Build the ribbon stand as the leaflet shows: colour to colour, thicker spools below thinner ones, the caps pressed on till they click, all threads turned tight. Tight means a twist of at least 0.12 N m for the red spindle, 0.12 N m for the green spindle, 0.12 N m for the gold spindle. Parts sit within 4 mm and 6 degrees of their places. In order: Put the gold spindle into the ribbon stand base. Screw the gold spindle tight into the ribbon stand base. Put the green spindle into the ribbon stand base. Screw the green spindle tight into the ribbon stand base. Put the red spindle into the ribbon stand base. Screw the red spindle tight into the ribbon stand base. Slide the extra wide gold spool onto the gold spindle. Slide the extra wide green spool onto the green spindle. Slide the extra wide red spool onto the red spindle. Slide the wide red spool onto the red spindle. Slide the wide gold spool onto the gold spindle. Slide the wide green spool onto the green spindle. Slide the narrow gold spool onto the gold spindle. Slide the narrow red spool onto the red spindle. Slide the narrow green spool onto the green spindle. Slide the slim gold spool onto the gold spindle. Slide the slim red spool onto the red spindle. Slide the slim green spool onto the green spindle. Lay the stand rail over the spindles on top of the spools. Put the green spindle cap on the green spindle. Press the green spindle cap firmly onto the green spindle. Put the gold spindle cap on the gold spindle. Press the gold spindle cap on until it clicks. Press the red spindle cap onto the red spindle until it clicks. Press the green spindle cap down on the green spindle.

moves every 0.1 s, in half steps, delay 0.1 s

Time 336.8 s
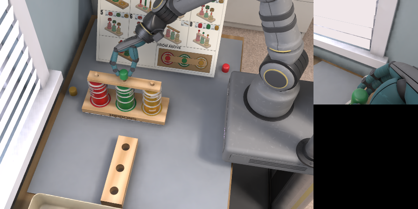C556 R480723431492581442401499511020t513522604i520555605m505554605e565638433

R500518500
R499518501
hold
hold
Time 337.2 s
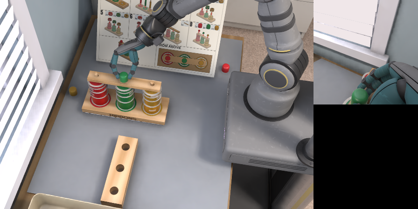C556 R480726431492581442401499511020t513522604i520555605m505554605e564639433

R501502501
hold
hold
hold
Rt500506499i500497500m500496499
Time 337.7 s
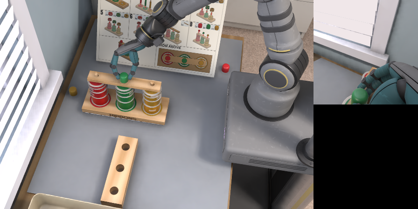C556 R480726431492581442401498511020t513522604i520555606m505554606e564639434

R499502501t499500500i500499500m500499500
R499500501t500499500i500501500m500501500
R500498500t500499500i500502500m500502500
Rt500498500i500503500m500503500
R500496500503498500500t500497500i500503500m500503500
R499496499517490501500t500491500i500509500m500510500
R496496496534480501500i500509500m500510500
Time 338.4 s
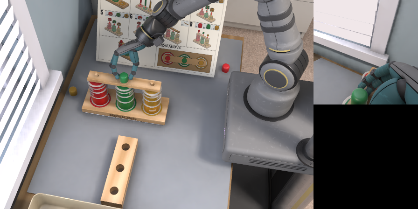C556 R480726431493581442401499511026t513519604i520558606m505557606e564639434

R496496493547472503500
R498498491552468504500t499497500
R499498493555466504500
R499498493555466504500
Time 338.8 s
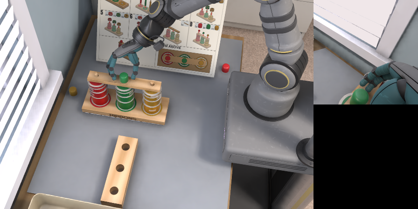C556 R480726431498592461400496497043t513512604i521567606m505567606e565638431

R499498493555468504500
R499498493551470502500
R500498494537478502500
hold
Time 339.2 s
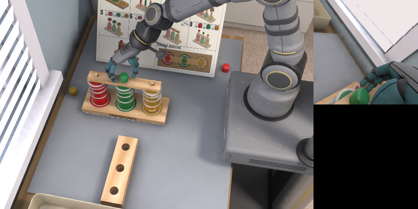C556 R480726431500600494403499475044t512511604i521567606m505567606e568636426

R500500500
hold
hold
R499502501t500507501i499494500m500494500
R499502501501500499500t500512501i499488500m500488500
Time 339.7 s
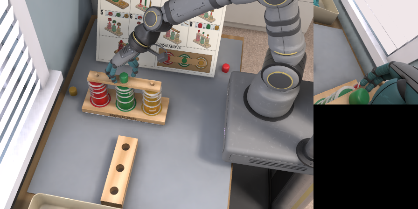C556 R480726431500600500404500472044t512511604i521567606m505567606e568636426

Rt500513500i500488499m500487499
Rt500503500i500497500m500497500
R500500500t501506498i500496499m500497498
Rt501510497i499495499m500496498
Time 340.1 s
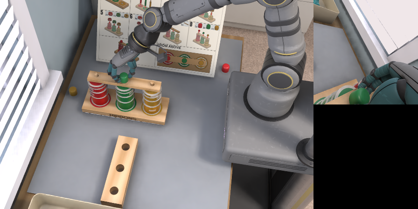C556 R480727431500600501404501472023t512521605i520556605m505556605e568636426

Rt501514496i499493498m500493497
hold
Rm500495499
Ri499494499
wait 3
Rt501515496i499492498m500494498
R499502501t502524491i499488496m499489496
Rt503527489i498486495m499488495
Rt503529489i498485495m499487495
R499504501
